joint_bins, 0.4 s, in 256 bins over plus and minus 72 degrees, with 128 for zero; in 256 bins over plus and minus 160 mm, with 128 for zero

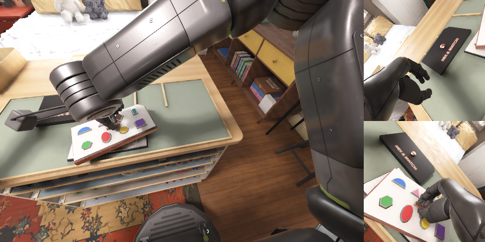R joints 139 -2 -114 106 83 -56 96, 427 126 78, 0 0 -100, 95 31 -1, 5, tips 15 37 124, 24 56 126, 6 57 125, -10 43 56, -22 42 51. L joints 109 86 -77 100 101 -75 -10, 466 440 142, 1 0 -100, -91 42 -1, 19, tips 15 -30 124, 23 -64 126, 6 -64 125, -10 -40 66, -22 -40 59. Torso joints 182. Base. Camera 153 -14 415, 58 -16 -80, -22 -98 4

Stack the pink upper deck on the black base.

116 118 138 115 126 100 147 0 128 128 128 128 128 128 128 128 128 128 128 128 128 128 128 128 128 128 128 128 128 128 52 128 128 128 128 128 128 128 128 128 128 128 128 128 128 128 128 128 128 128
